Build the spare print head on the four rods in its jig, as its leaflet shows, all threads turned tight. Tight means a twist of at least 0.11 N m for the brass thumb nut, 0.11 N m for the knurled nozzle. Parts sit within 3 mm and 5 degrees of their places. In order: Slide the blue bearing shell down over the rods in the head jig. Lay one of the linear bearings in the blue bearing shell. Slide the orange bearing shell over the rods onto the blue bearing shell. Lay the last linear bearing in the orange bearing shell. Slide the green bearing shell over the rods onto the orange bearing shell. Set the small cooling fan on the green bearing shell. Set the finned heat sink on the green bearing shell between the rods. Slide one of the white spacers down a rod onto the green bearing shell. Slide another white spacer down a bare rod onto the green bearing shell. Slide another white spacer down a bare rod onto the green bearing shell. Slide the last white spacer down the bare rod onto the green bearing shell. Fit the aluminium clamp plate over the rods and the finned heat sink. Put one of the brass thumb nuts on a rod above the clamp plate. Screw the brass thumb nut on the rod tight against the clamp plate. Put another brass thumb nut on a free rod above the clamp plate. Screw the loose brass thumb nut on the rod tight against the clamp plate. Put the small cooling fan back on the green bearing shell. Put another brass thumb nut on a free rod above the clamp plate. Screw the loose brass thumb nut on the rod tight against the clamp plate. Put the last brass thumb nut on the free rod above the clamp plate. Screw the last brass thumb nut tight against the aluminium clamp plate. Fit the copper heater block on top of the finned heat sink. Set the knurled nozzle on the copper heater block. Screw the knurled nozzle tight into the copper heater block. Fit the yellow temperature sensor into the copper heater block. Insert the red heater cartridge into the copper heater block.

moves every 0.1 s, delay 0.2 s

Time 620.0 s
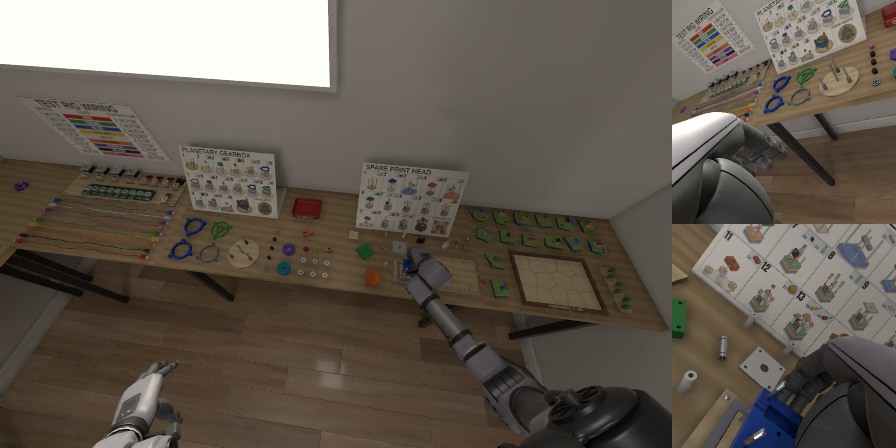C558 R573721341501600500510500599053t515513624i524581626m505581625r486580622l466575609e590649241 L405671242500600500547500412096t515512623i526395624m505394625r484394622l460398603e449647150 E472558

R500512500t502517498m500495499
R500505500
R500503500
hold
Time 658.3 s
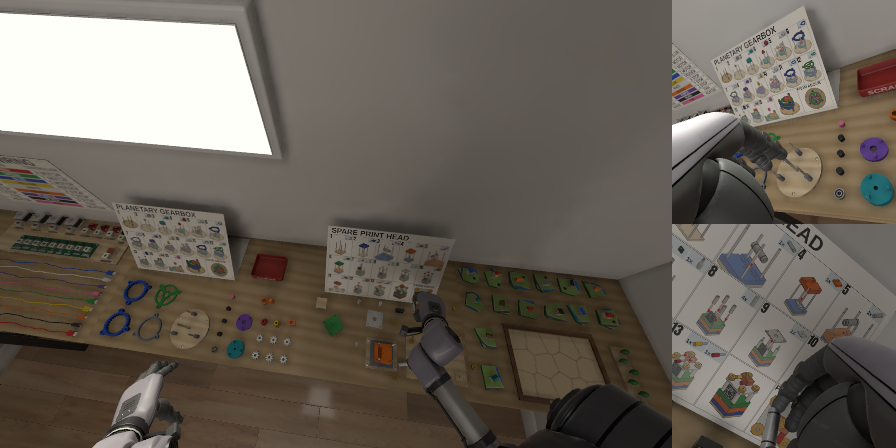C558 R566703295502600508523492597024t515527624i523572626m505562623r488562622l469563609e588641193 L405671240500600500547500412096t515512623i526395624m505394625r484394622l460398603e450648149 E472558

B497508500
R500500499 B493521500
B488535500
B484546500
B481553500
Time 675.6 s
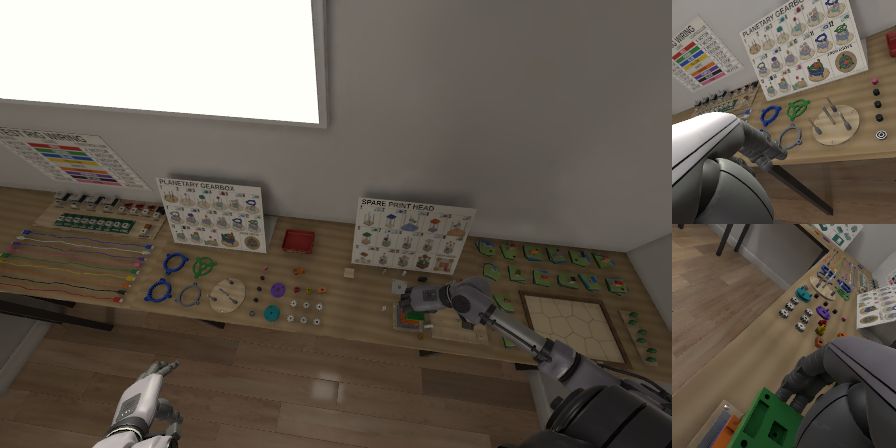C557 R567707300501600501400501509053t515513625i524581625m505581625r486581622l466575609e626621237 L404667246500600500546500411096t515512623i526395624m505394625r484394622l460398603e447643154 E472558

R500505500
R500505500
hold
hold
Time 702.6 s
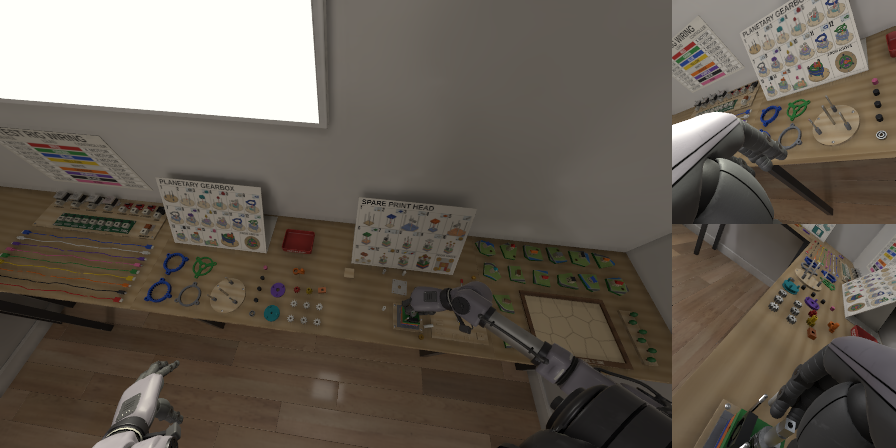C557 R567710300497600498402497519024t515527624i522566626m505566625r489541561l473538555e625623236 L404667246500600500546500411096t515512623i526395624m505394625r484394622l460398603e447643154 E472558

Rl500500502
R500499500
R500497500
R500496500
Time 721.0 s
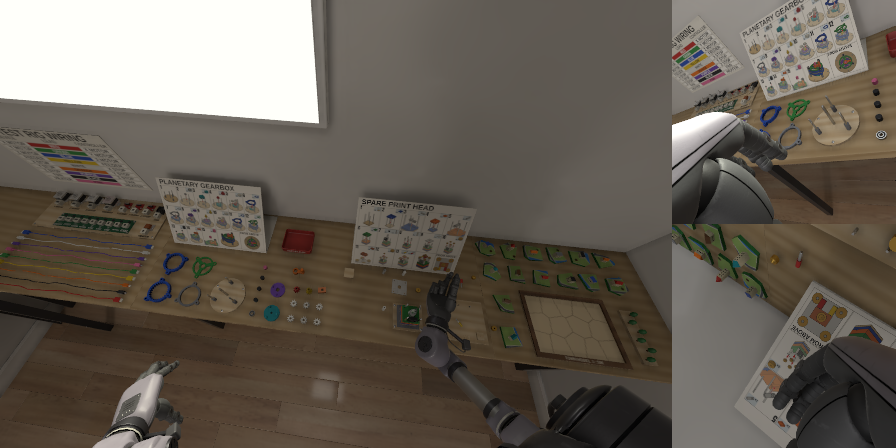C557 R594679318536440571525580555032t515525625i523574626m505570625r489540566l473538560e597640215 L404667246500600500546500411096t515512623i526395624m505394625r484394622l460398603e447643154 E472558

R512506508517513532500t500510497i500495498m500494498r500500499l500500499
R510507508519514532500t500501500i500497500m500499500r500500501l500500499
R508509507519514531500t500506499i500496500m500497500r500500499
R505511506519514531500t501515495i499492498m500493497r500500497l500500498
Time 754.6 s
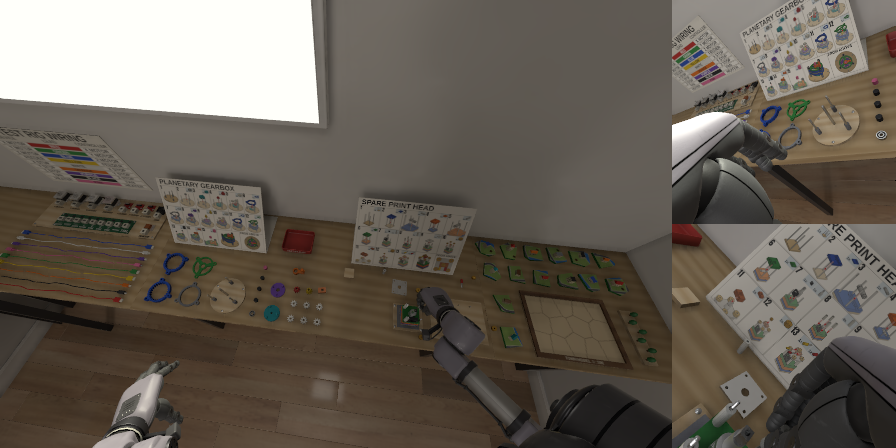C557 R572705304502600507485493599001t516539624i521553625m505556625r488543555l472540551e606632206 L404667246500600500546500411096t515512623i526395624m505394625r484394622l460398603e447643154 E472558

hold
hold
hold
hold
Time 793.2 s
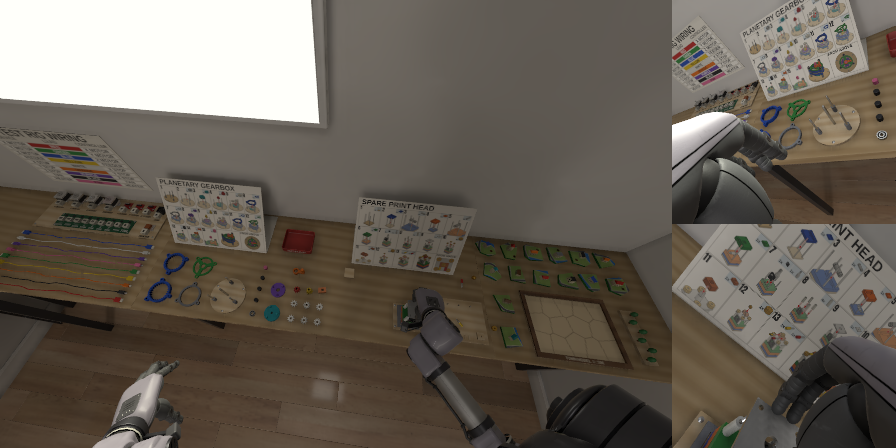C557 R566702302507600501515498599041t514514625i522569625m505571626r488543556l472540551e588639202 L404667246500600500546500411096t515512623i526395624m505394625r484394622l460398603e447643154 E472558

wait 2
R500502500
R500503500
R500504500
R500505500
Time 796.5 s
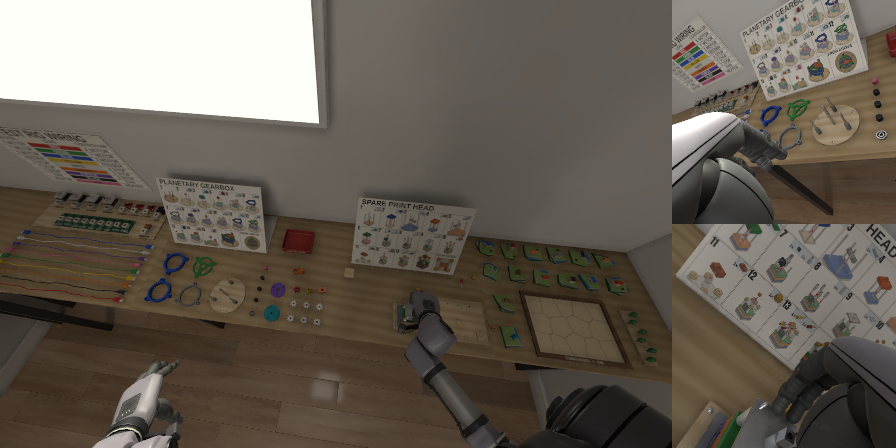C557 R566710301507600501515498599040t514516624i523570625m505571625r488542557l472540552e587640203 L404667246500600500546500411096t515512623i526395624m505394625r484394622l460398603e447643154 E472558

R500491500t500494500r500499504l500499503
R500486499t500498500
R500482500
R500483500
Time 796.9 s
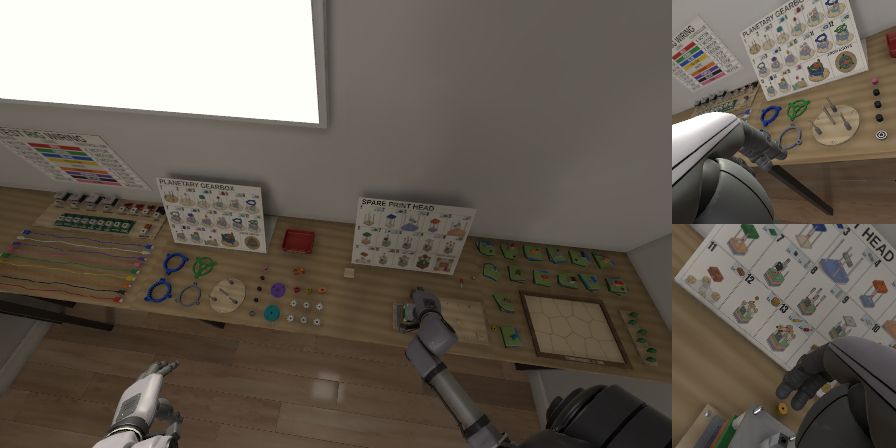C557 R566707302507600501515498599066t515506624i524587625m505587625r489540565l473538559e587640203 L404667246500600500546500411096t515512623i526395624m505394625r484394622l460398603e447643154 E472558

R500486500
R500492500
R500497500
hold
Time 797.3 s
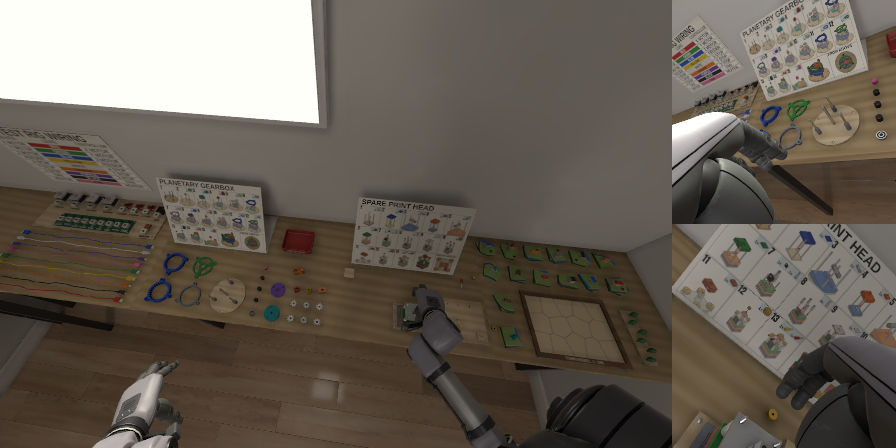C557 R566700301507600501515498599066t515506624i524587625m505587625r489540566l473537559e589639201 L404667246500600500546500411096t515512623i526395624m505394625r484394622l460398603e447643154 E472558

hold
R505500514t500502500i500498500m500498500
R510501530t500505500i499494500m500495500
R515507542500499501500t500509500i499491500m500492500
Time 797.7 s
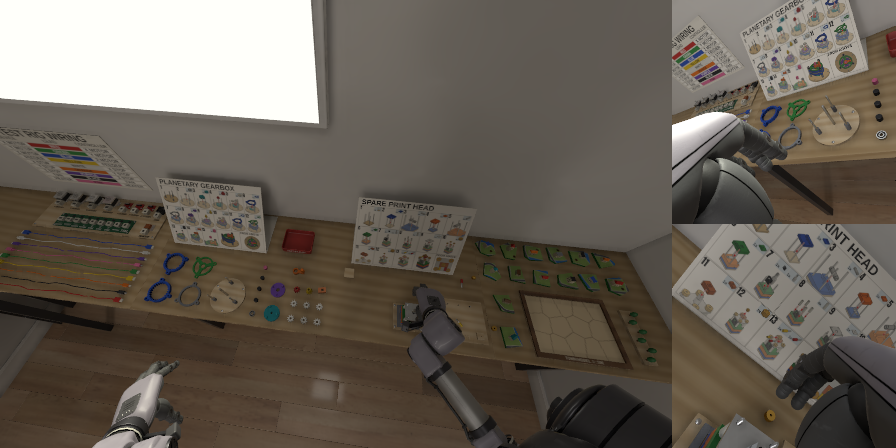C557 R566699302507600501515498599066t515506624i524587625m505587625r489540566l473537559e589639201 L404667246500600500546500411096t515512623i526395624m505394625r484394622l460398603e447643154 E472558

R518515545500499502500t500511500i499490500m500490500
R521523542500499502500t500511500i499490500m500489500
R523529536500499502500t500510500i499490500m500489500
R521533520500500503500t500508500i500495500m500495500
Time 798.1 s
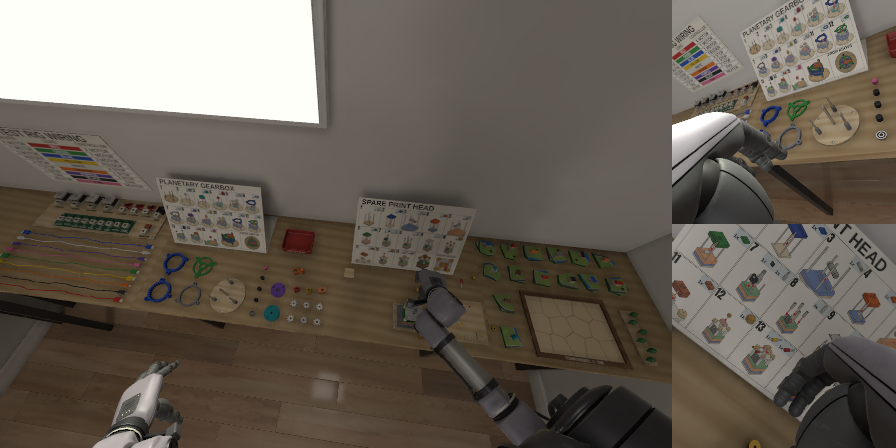C557 R573704319505600501514499599045t515516624i523576625m505577625r489540566l473537559e598641218 L404667246500600500546500411096t515512623i526395624m505394625r484394622l460398603e447643154 E472558

R519532504500500503500t500503500i500496500m500496500
R513527493t500499500i500499500m500499500
R508518490500499501500t501508498i500495499m500494498r500500499l500500499
R503509492t500501500i500499500m500499500r500499500l500500501
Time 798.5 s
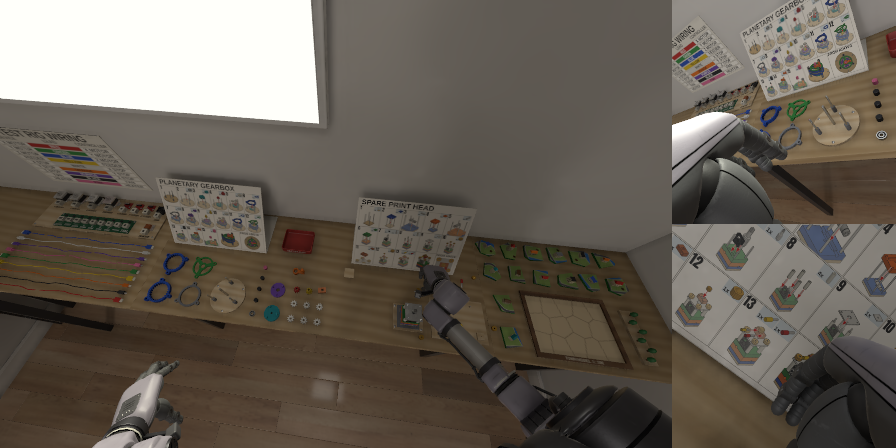C557 R582717326501600500513500599029t515524625i522569625m505569625r489540566l473537559e601641229 L404667246500600500546500411096t515512623i526395624m505394625r484394622l460398603e447643154 E472558

Rt500505499i500497499m500498499r500500499l500501500
Rt499498501i500501501m500502501r500500501l500500501
hold
R499503500
R495520501
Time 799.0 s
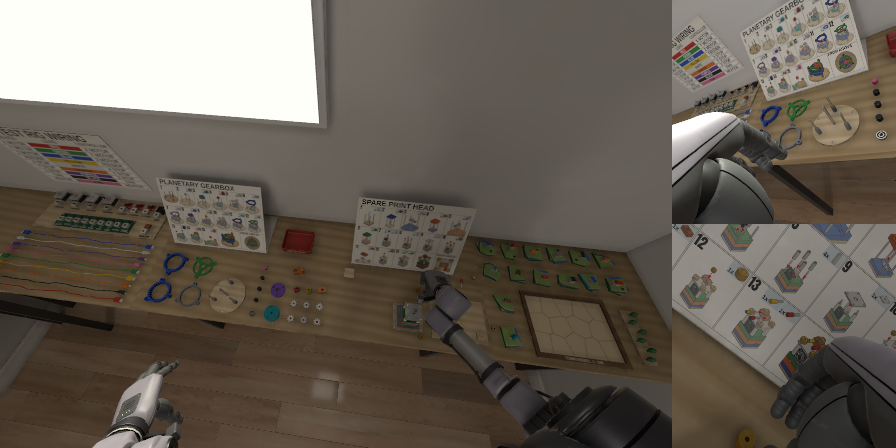C557 R583721324500600500512500599023t515528624i522566625m505566625r489540566l473538559e602640227 L404667246500600500546500411096t515512623i526395624m505394625r484394622l460398603e447643154 E472558

R491535502
R492528501
R497510500
hold
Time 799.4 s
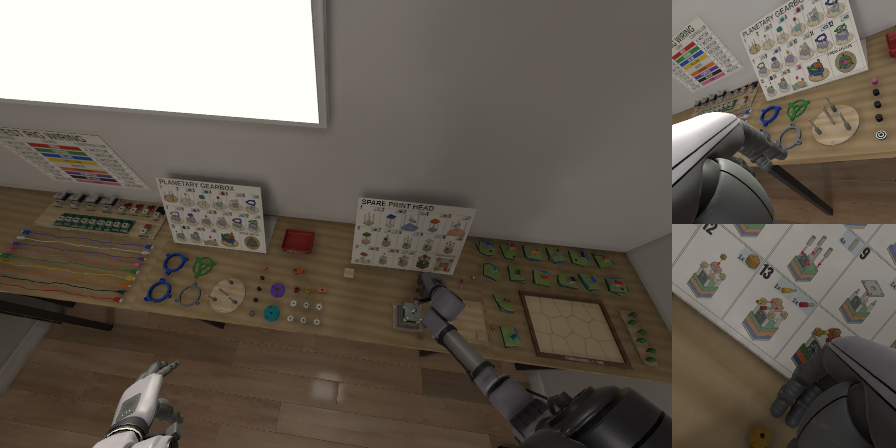C557 R581729324500600500512500599026t515526625i522567626m505567625r489540567l473537560e596643229 L404667246500600500546500411096t515512623i526395624m505394625r484394622l460398603e447643154 E472558

hold
Rt500503500i500496500m500498500
Rt500506500i499493500m500495500
Rt500506500i499493500m500495500
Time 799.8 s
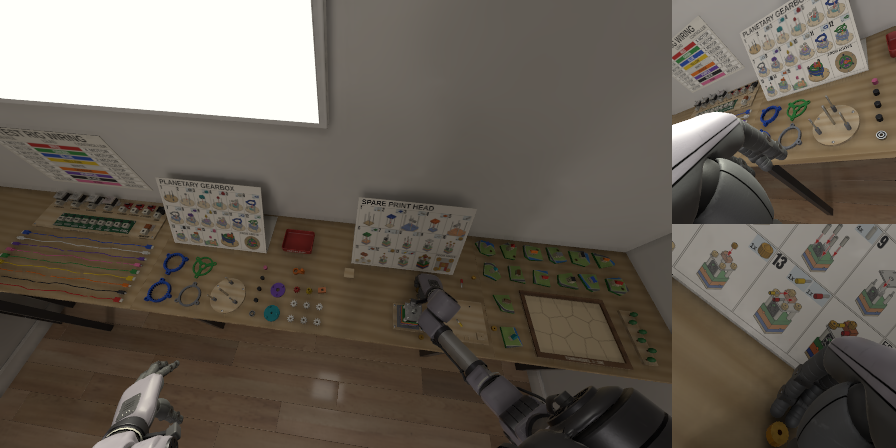C557 R580731324500600500512500599026t515526625i522567626m505567625r489540567l473537560e594644230 L404667246500600500546500411096t515512623i526395624m505394625r484394622l460398603e447643154 E472558

Rt500506500i499493500m500495500
Rt500505500i499493499m500495500
Rt500500499i500497499m500495500
Rm500494500
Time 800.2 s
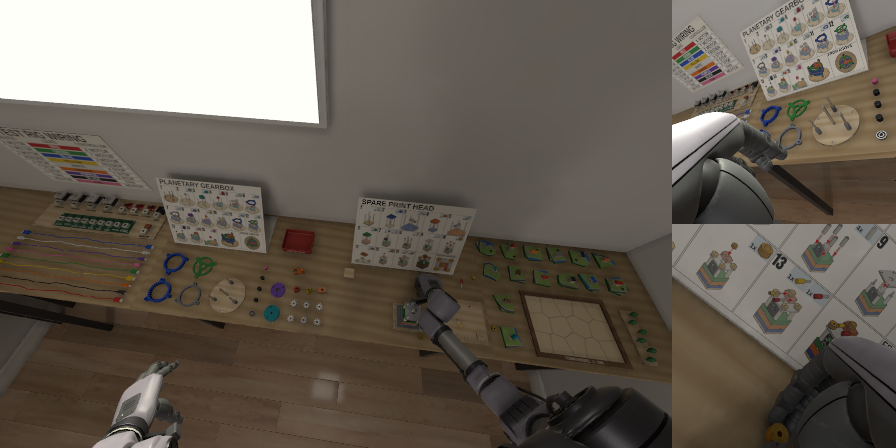C557 R581731324500600500512500599014t515532625i522560626m505562625r489540567l473537560e594644230 L404667246500600500546500411096t515512623i526395624m505394625r484394622l460398603e447643154 E472558

R500502500t501508498i500495499m500499499r500500499l500500499
R500502500t502514497i499493498m500499498r500500497l500500498
Rm500499498l500500497
R500502499t502514497m500497499r500500497
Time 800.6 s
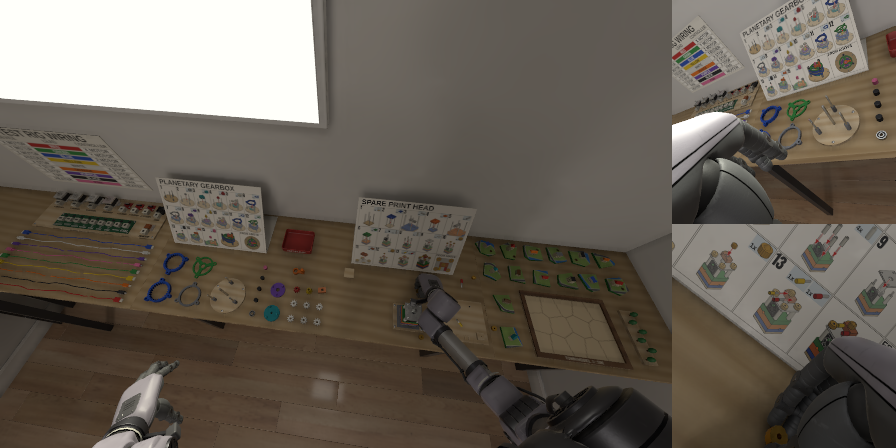C557 R581731324500600500512500599012t514531624i521558626m505558626r489540566l473537560e594644230 L404667246500600500546500411096t515512623i526395624m505394625r484394622l460398603e447643154 E472558

Rt502514496i499492497m500496498r500500497l500500498
Rt502515495i499491497m500495498r500500497l500500498
Rr500500497l500500498
Rr500500497l500500498
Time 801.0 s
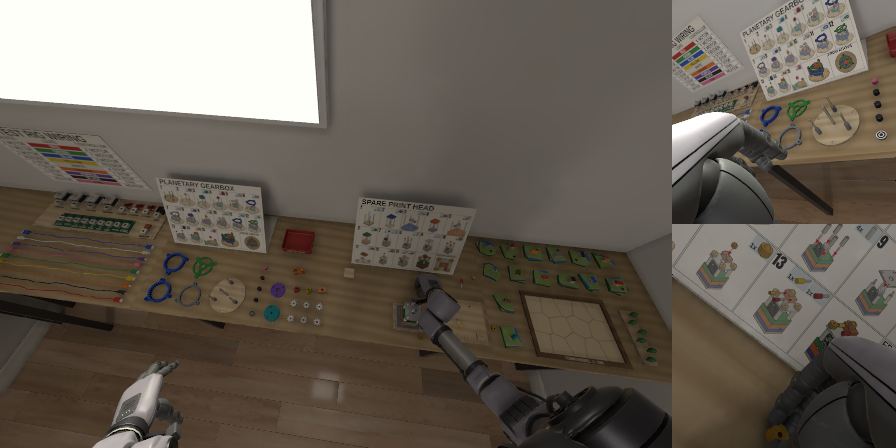C557 R581731324500600500512500599010t514533625i521558626m505559625r489540562l473537557e594644230 L404667246500600500546500411096t515512623i526395624m505394625r484394622l460398603e447643154 E472558

R500499499t502515496r500501497l500501498
R498486496500499500500
R494471493500498500500r500501498l500501498
R489460487500496500500
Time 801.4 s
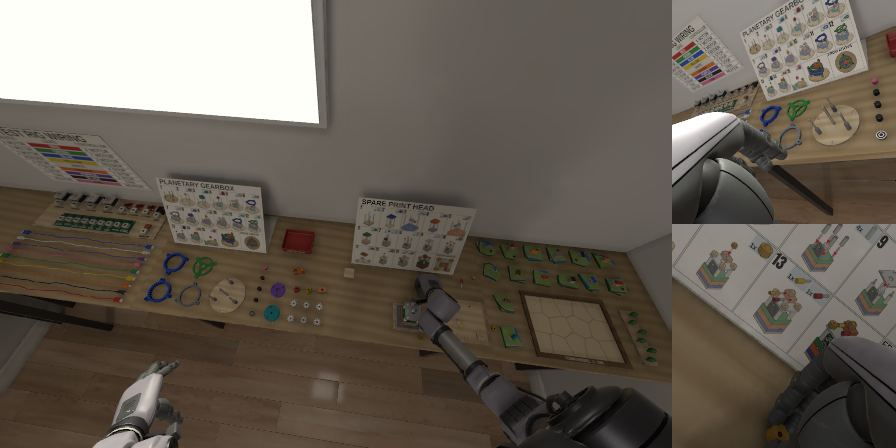C557 R581731324500600500512500599010t514533625i521558626m505558625r489540558l473538554e594644230 L404667246500600500546500411096t515512623i526395624m505394625r484394622l460398603e447643154 E472558

R482455480500494500500
R478454475500493500500r500502499l500501499
R477458474499492500500
R477465474499492500500
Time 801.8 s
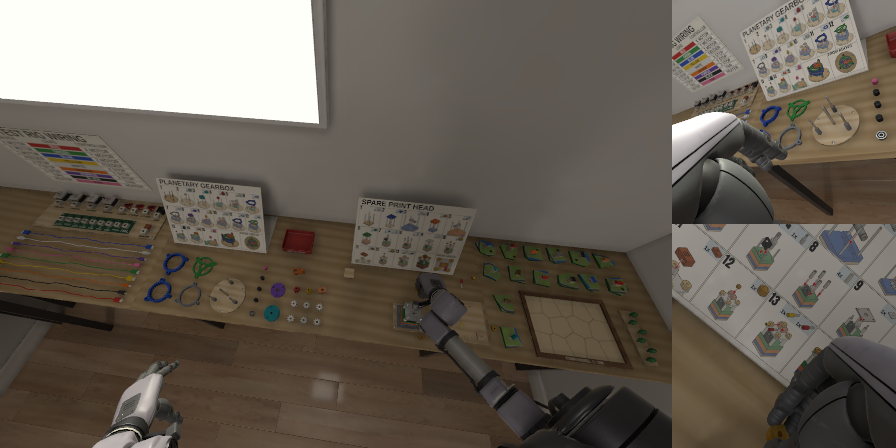C557 R576715319500600501507499600010t514533625i521558626m505559625r488541556l473539552e600640221 L404667246500600500546500411096t515512623i526395624m505394625r484394622l460398603e447643154 E472558

R479475476500492500500
R485493483500494501500
R492507491
R497508497
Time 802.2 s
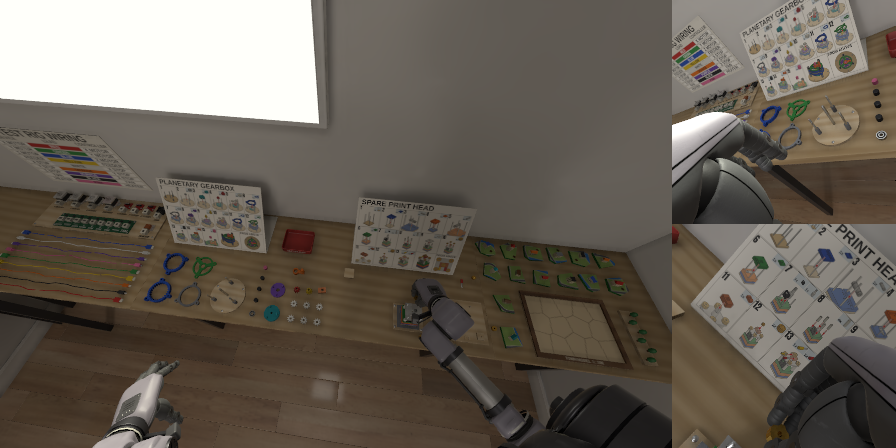C557 R566700308501600501495499600010t514533625i521558626m505559625r488543556l472540551e600637210 L404667246500600500546500411096t515512623i526395624m505394625r484394622l460398603e447643154 E472558

hold
hold
hold
hold
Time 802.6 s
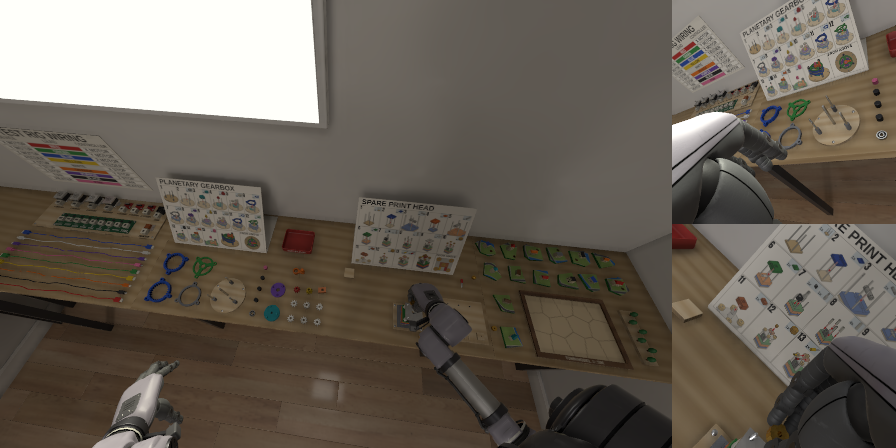C557 R564703305500600500493500600010t514533625i521558626m505559625r488543556l472540551e597638207 L404667246500600500546500411096t515512623i526395624m505394625r484394622l460398603e447643154 E472558

R495506501499499500500
R490511501
R491509501
hold
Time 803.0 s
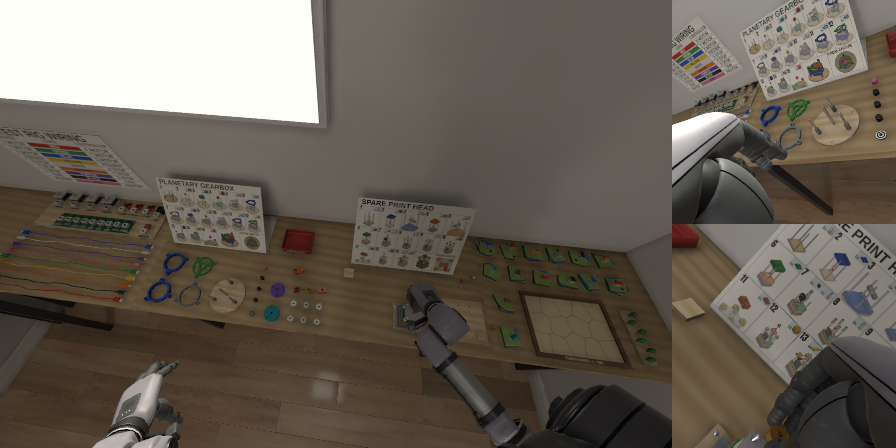C557 R563704306500600500492500600010t514533625i521558626m505559625r488543556l472540551e596638208 L404667246500600500546500411096t515512623i526395624m505394625r484394622l460398603e447643154 E472558

R501500500
hold
hold
R500502500
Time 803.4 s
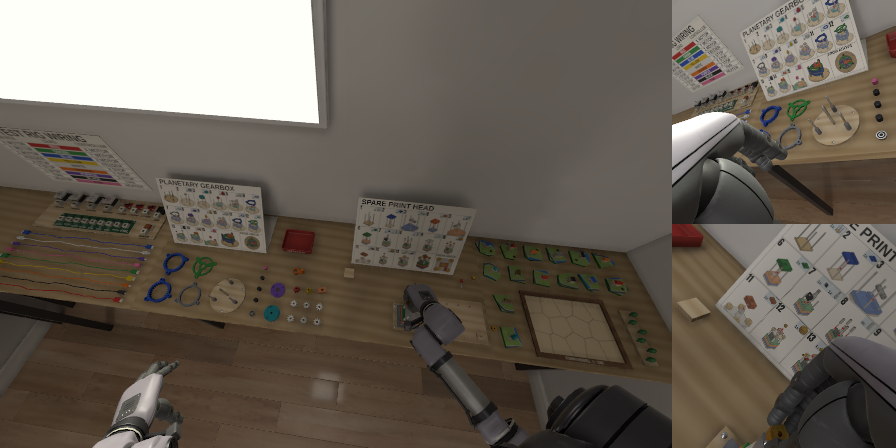C557 R561706306500600499492501600010t514533625i521558626m505559625r488543556l472540551e593640208 L404667246500600500546500411096t515512623i526395624m505394625r484394622l460398603e447643154 E472558

R500504500
R500505500
R500504500
R500504500
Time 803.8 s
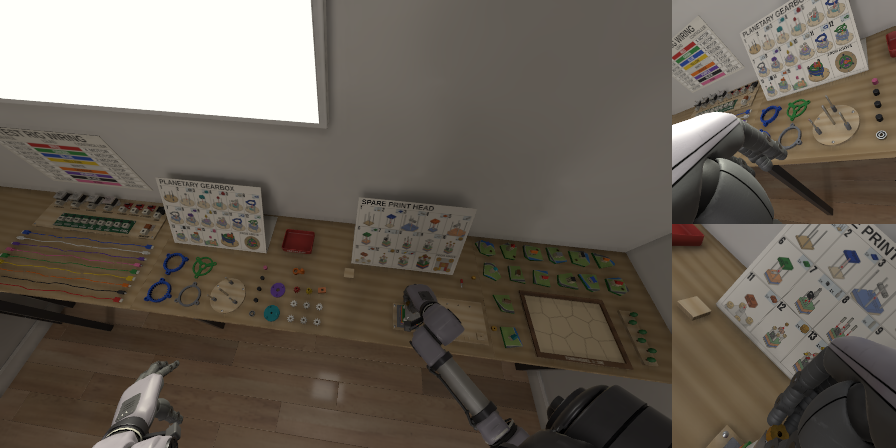C557 R561707306500600500492500600010t514533625i521558626m505559625r488543556l472540551e593640208 L404667246500600500546500411096t515512623i526395624m505394625r484394622l460398603e447643154 E472558

R500504500
hold
R500501500
Rt504515495m500496498l500501499
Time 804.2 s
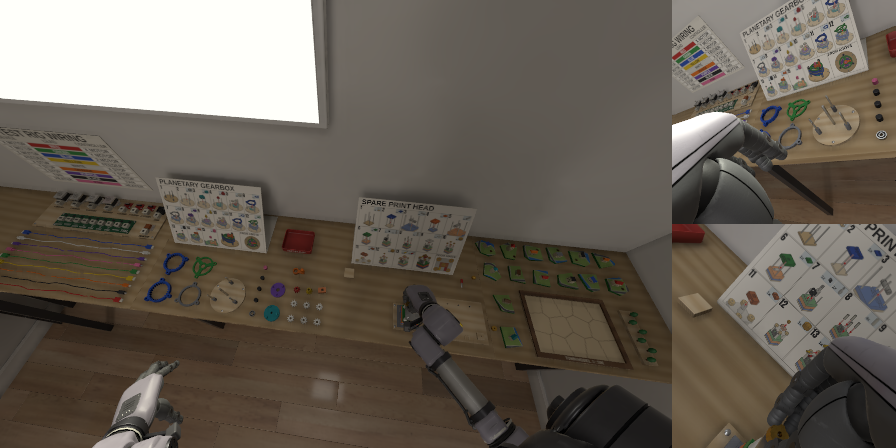C557 R561708306500600499492501600010t514533625i521558626m505559625r488543556l472540551e592640208 L404667246500600500546500411096t515512623i526395624m505394625r484394622l460398603e447643154 E472558

hold
R500500500500504500500
R500500499500523500500t503516495i499489496m500495498
R500500499500544499500
R500500499500555499500
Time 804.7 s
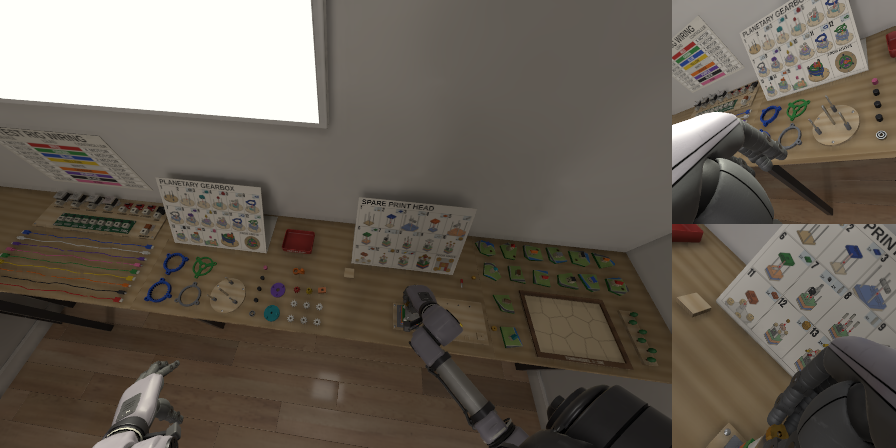C557 R562708306500600500494500600010t515534625i521558626m505559625r488543556l472541550e591640208 L404667246500600500546500411096t515512623i526395624m505394625r484394622l460398603e447643154 E472558

R500499500500558499500
R500499500500558499500
R500500500500559499500
R500500501500559499500
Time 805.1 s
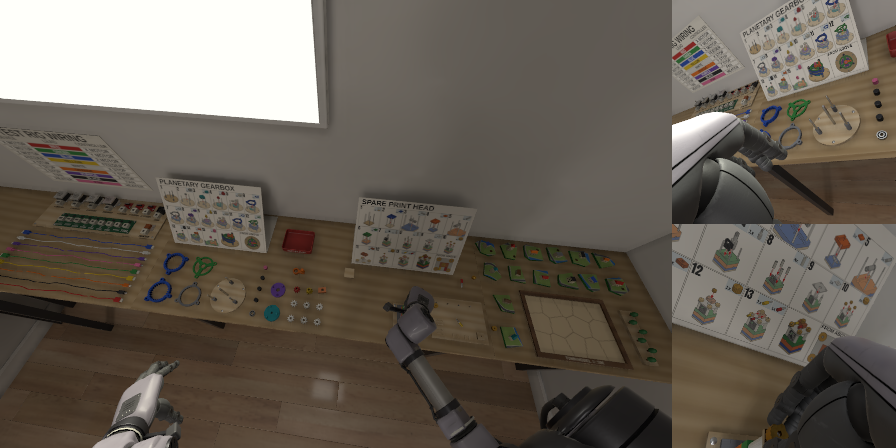C557 R562708305499600499562501578010t515534625i521558626m505558625r488543556l472541550e573646210 L404667246500600500546500411096t515512623i526395624m505394625r484394622l460398603e447643154 E472558

R500501501499553499500
R500500501499535499500
hold
hold
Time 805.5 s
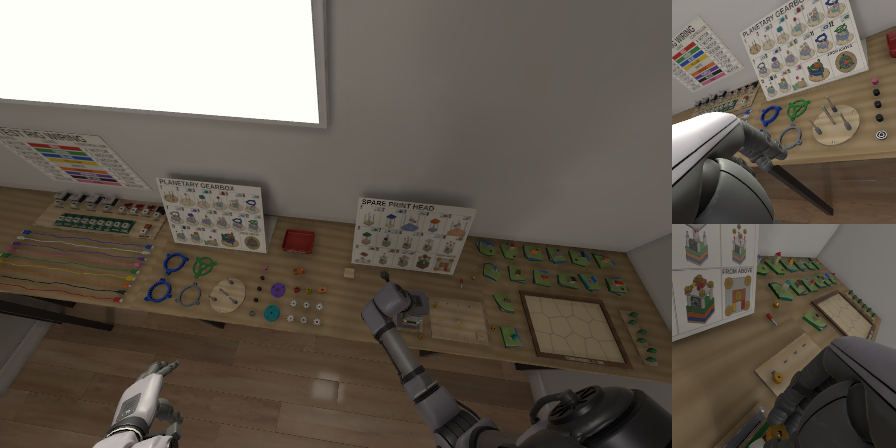C557 R562709306499600500600501507010t514534625i521558626m505558625r488543556l472541550e560650226 L404667246500600500546500411096t515512623i526395624m505394625r484394622l460398603e447643154 E472558

hold
R500500500500494500500t502512497i499491497m500497499
R500500499500486500500t501504499i500497499m500499500
R500499499500469500500t500499500i500501500m500500499
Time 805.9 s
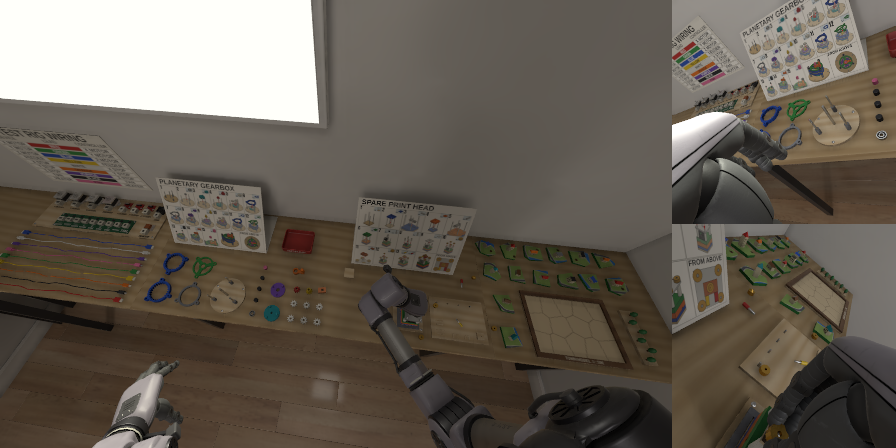C557 R562709306500600500600500495010t515534625i521558626m505558625r488543556l472541550e560650229 L404667246500600500546500411096t515512623i526395624m505394625r484394622l460398603e447643154 E472558

R500499499500453500500m500501500
R501499498500445500500m500501500
R501499499500444501500t500500499i500500499m500502500
R500499499500444501500t500498499i500502499m500503500
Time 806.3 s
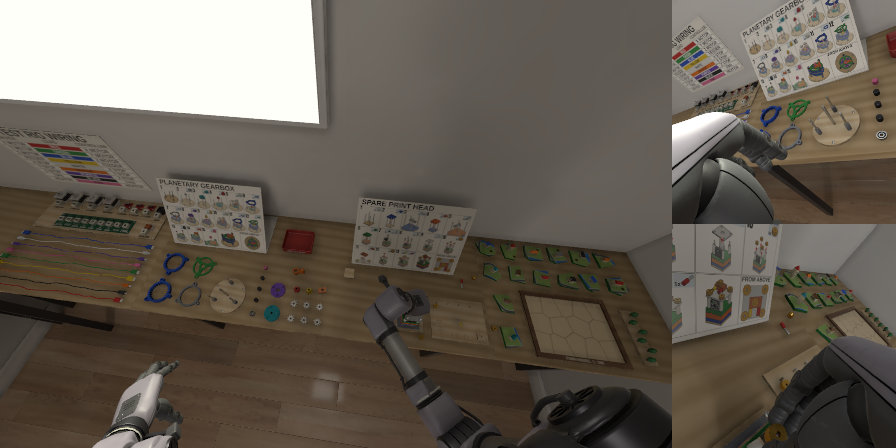C557 R561708306500600499592500538013t515532625i522560627m505559625r488543556l472541550e563649219 L404667246500600500546500411096t515512623i526395624m505394625r484394622l460398603e447643154 E472558

R500499500501443501500t500494500i501507499m500506500r500499503l500499502
R501501500501443501500t500496500m500504500r500497506l501498505
R502502500501446501500t500499500i500503499r500497507l501498506
R501500500501466501500i500499500r500499506l500498505
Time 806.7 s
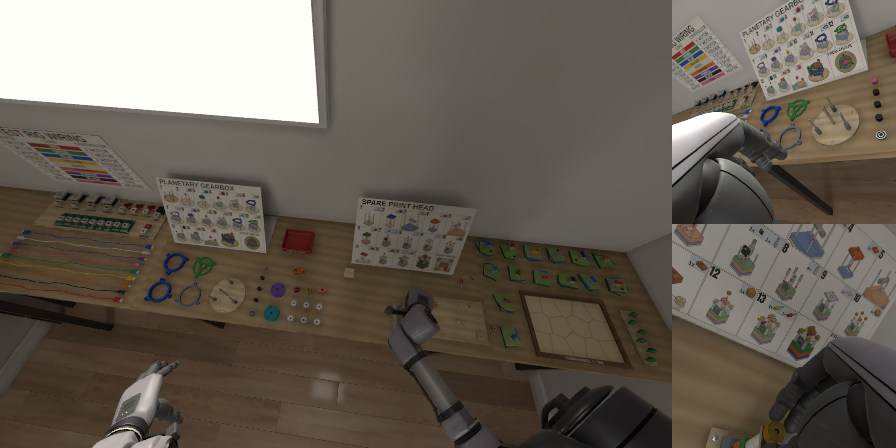C557 R561708305500600499544501590017t515530624i522563626m505562625r488543556l472540551e580643207 L404667246500600500546500411096t515512623i526395624m505394625r484394622l460398603e447643154 E472558

Rr500500504l500499504
R499500500500498501500
Ri500499500
Rt500502500i500498500m500499500r500500501l500500501
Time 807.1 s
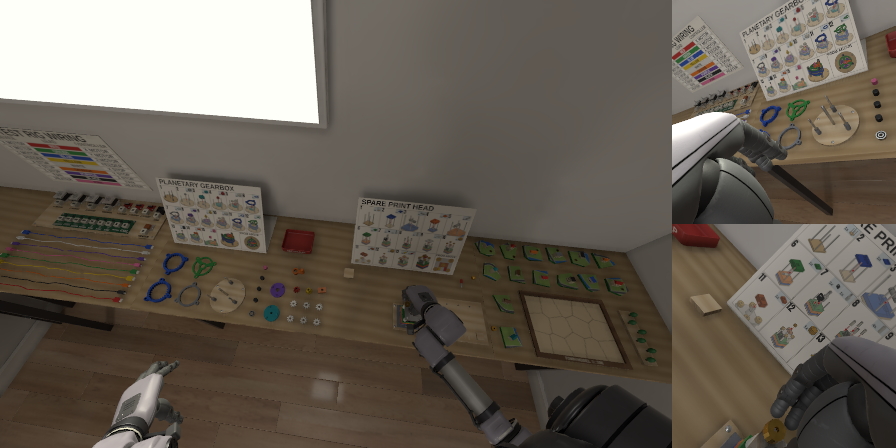C557 R562708305501600500484500599022t515528624i522566625m505565625r489540564l473537558e594639208 L404667246500600500546500411096t515512623i526395624m505394625r484394622l460398603e447643154 E472558

Rt500505500i500495500m500496500
Ri500495500
Rt500504500i499495500m500496500
Rt500504500i500500499m500496500
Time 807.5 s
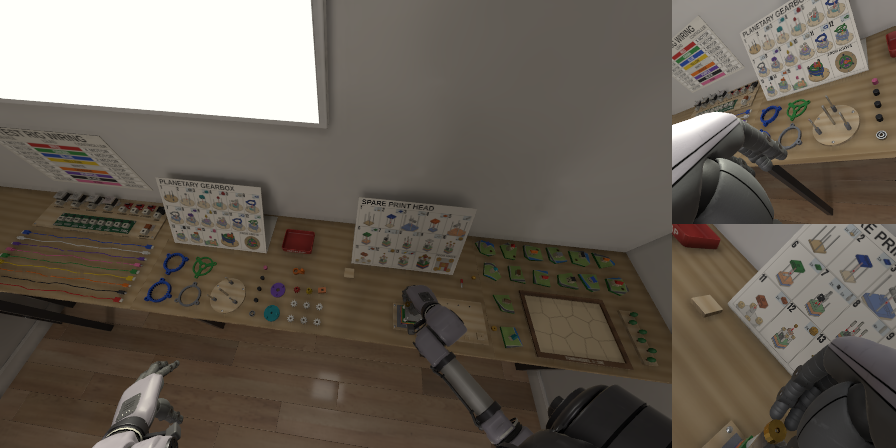C557 R562709305500600500484500599018t515530624i522564625m505563625r489540566l473537560e595639208 L404667246500600500546500411096t515512623i526395624m505394625r484394622l460398603e447643154 E472558

Rt500499500i500500499m500496500
Rt500499500m500496501
Rt500503499m500500499
Rt501509498i500496499m500498498r500500499l500500499
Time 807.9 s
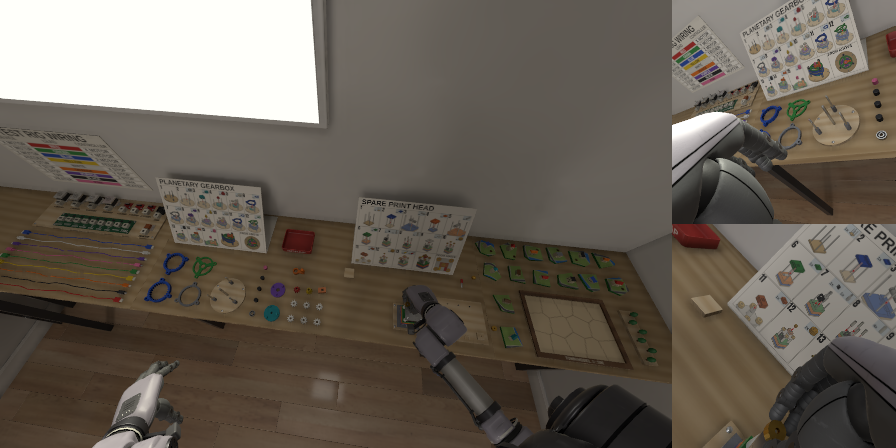C557 R562709305500600500484500599013t515533625i522563625m505559625r489540566l473537560e595639208 L404667246500600500546500411096t515512623i526395624m505394625r484394622l460398603e447643154 E472558

Rt501509498r500500497l500500497
R499500500500504500500t501509498i500495499m500497499
R499500500500524500500m500497499r500500497l500500497
R499500501500547500500t501509497i500494498m500497499r500500497
R498500501500558500500t501510497i499493498m500497499l500500498
